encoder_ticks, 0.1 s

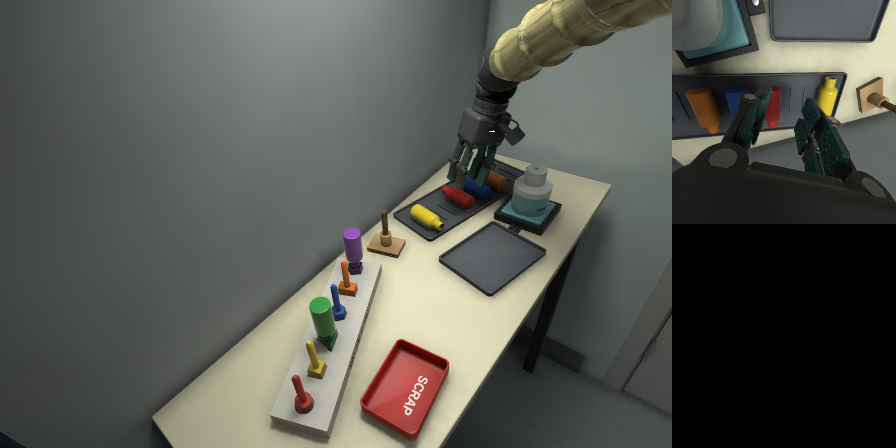R joints 125 3 -40 79 -131 59 -23, 842 -541 898, 14 13 -98, 52 83 19, 43. Torso joints 532. Camera 551 170 1397, 55 -55 -63, -77 -63 -13
3469,2079,1599,2945,558,2720,1790,43,532

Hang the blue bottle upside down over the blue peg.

3462,2088,1587,2937,539,2672,1703,43,532
